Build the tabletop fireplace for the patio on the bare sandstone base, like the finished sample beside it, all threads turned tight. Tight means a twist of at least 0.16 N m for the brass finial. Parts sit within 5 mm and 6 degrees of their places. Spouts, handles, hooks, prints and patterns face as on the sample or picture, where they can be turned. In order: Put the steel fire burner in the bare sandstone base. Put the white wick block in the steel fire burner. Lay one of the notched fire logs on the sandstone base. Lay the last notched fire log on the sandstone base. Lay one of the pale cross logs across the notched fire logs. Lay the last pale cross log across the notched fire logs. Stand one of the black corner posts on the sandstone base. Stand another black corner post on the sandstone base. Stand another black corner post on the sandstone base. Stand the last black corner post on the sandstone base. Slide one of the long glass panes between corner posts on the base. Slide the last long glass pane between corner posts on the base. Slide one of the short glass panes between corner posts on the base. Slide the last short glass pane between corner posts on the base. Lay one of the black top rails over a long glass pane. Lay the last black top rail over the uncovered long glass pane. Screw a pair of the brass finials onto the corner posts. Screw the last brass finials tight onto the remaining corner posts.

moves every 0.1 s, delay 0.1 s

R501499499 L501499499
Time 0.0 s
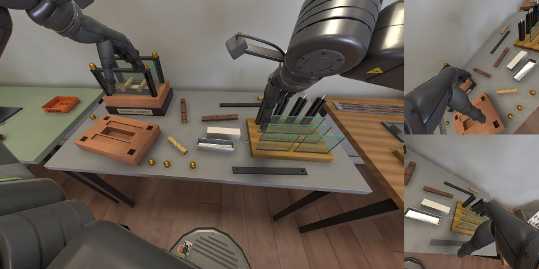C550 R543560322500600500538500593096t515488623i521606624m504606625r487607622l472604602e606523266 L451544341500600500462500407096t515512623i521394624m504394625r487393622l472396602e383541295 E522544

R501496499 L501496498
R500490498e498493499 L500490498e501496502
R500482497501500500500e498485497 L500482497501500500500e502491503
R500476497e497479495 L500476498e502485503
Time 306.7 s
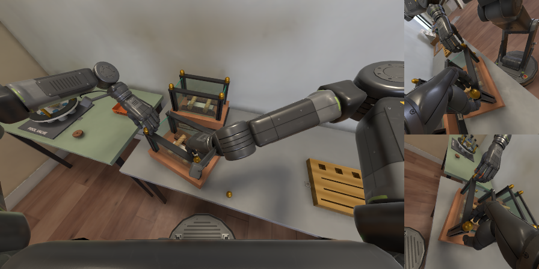C553 R499609310500600499429500570039t515520624i521573626m504574626r487574621l472576609e592542310 L445609344500600500409500543039t515480624i521427626m504426625r488427622l472424609e387546292 E500551

R500500500500478500500t500503499m500498499 L501499499500476500500t500496500m500501500e487495484
R501499499500477500500t500510498i499494499m500496499 L500499499500461500500t501489498i500506499m500502500
R501498499500481501500t500502500i500498500m500499500e506490495 L500498498500450500500t500498500i500502500m500501500
R501498499500489501500t500507499i500496499m500497500 L501497498501451500500t500502500i500499500
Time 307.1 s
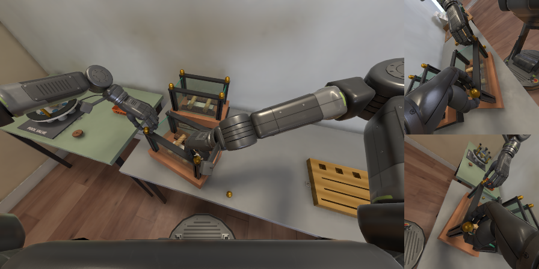C553 R499609310501600499414501551030t515525624i521569625m504570625r487570621l472572609e595539308 L445608344499600500401499511029t515474624i521431625m504429625r488429622l472428609e382544286 E500551

Rt500496501i500502500m500501500 L502498499501456500500e489483479
Ri500502500 L502500500500461500500
L502498500500464500500
R501499499 L502498498500466499500e497493492
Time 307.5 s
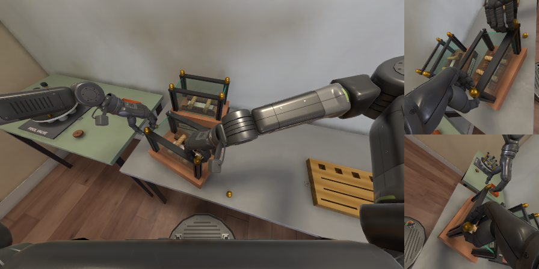C553 R499609311500600499410500543028t515525624i521568625m504569625r487570621l472572609e597538308 L445609344499600500414499449031t515476624i521430625m504430625r488429622l472428609e377539276 E500551

L501499498500468499500e496504494
L501499499500475500500
L501498500500486500500
L501498500
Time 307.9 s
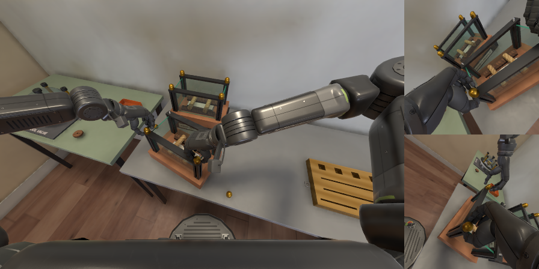C553 R499610311500600499410500543031t515524624i521569625m504570625r487570621l472572609e596539308 L445609344500600500443500418031t515476624i521430625m504430625r488429622l472428609e375538274 E500551

hold
hold
Rt500505500i500496500m500496500r500496500l500495500 L501500499t500496500i500505500m500505500r500506500l500505500
L501500500
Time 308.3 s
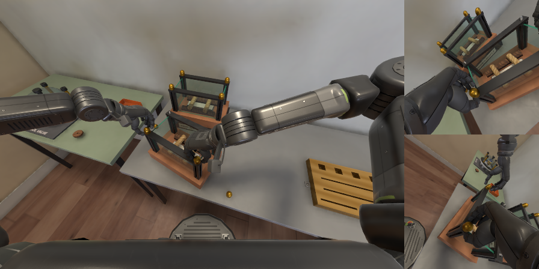C553 R499610311500600499410500543031t515524624i521569625m504570625r487570621l472572609e596539307 L445609344500600499447500415031t515476624i521430625m504430625r488430622l472428609e375538274 E500551

Rt500505500i500496500m500496500r500496500l500495500 Lt500496500i500505500r500506500l500505500
Rt500504500i500496500m500495500r500496500l500495500 L501499499t500496500m500505500r500506500l500505500
Rt500499500i500501500r500496500l500495500 Lt500496500i499500500m500505500r500506500l500505500
Ri500501500m500495500r500496500l500495500 Lt500501500m500502500r500506500l500505500
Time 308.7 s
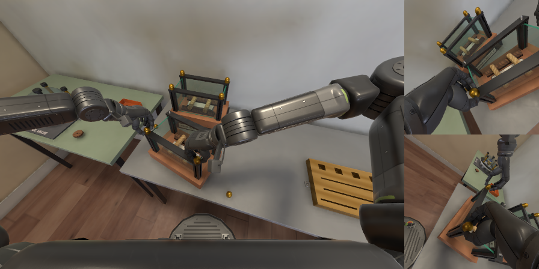C553 R499610311500600499410500543022t515528625i521566626m504563625r487564621l472564609e596539307 L445609344500600500447500415022t515472625i521435626m504436626r488439622l472436609e375539274 E500551

Rm500495500r500496500l500495500 Lt501491497i500506498r500502500
R501499499500502500500m500495500r500496500l500495500 L501499499500502500500t501482494i500512497m500504498
R501499499500510500500m500495500r500496500l500495500 L501499499501510500500t501480494i500512497
R501499498501518500500m500498500r500496500l500495500 L501498499501518500500m500506498l500501500
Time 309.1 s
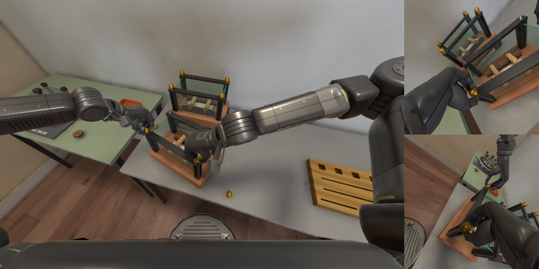C553 R499610311500600499412500548021t515527625i521567625m504558625r487559621l472558609e596539308 L445610344500600500442500418019t516469624i521435625m504436625r488441622l472439609e375539274 E500551

R501499498501523500500t501509498i500495499m500499499r500498500l500501500 L501498499501523500500i499512496m500506497r500501500
R502499498500524500500t501518496i499491498m500497498 L501498499500524500500t500481494i499514496
R502499499500524500500t502525491i499487496m501494496e485504508 L502498499500524500500t499479492i499516495m501507497
R501499499500524500500t504527490i499486496m501493497 L502498499500524500500t497476491i500518494
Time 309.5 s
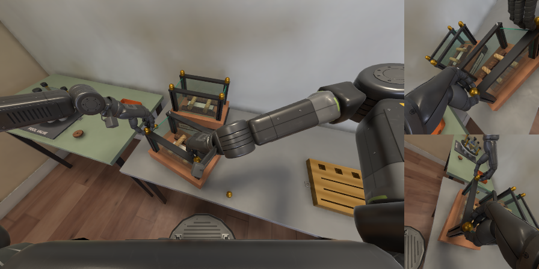C553 R499610310500600499433500574016t513531624i521565625m504558625r487557621l472559609e592543310 L445609344500600500419500441017t519468624i520435626m503437625r488442622l472440609e376540275 E500551

R501498499501524500500i499486495m501493497 L501499499501525500500m501507497
R500498499501522500500t507526491i499484495m500491497r500499500l500499500 L501498499501525500500t494479492i500515494
R499498499500514500500t507525491m500493498 L502498499500525500500t493477491i499516494m501508497
R499498499t508524491m500494498 L501498500500522500500i499514496
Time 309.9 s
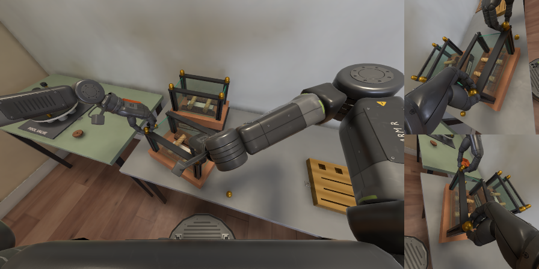C553 R499610311500600500457500590012t511533623i521564625m504555624r487557621l472559609e584545314 L445609343500600499404500472015t521467623i522439625m503437625r488442622l472440609e377544279 E500551

L501498501501514500500t493478491i499512496m501510496
Rt510524490 L500497502501506500500t493478491i499510497
hold
Lt491479491m501511495
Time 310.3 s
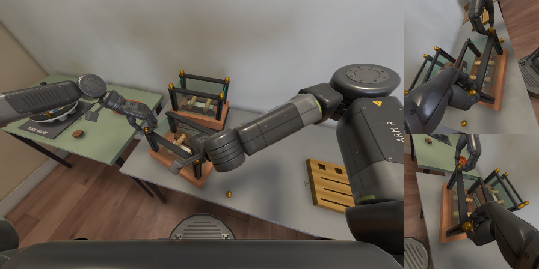C553 R499610311500600500458500591012t511533623i521564625m504555625r487556621l472558609e583545314 L445609343500600499401500485013t520466623i522440625m503436626r488442622l472440609e378545281 E500551

hold
R499498499500499500500t506512497i499491498m500497499 L501497502501499500500t495489496i499505498m501506497
R499497499500498500500t499500500i500499500m500500501 L501497502501498500500t501500500i500500501m501500500
R499497499500491500500t500499500i500501500m500501500r500501500l500501500 L500496502501491500500t500501500i500499500m500499500r500499500l500499500e498494496
R499497498499481500500t500499500i500502500m500502500r500502500l500502500 L500497501501482501500t500501500i500498500m500498500r500498500l500498500
R499497499500478500500t501499499i500502499m500502499r500503500l500503500e520492492 L500498501501473501500t499501500i500498499m500498500r500497500l500497500e493487487
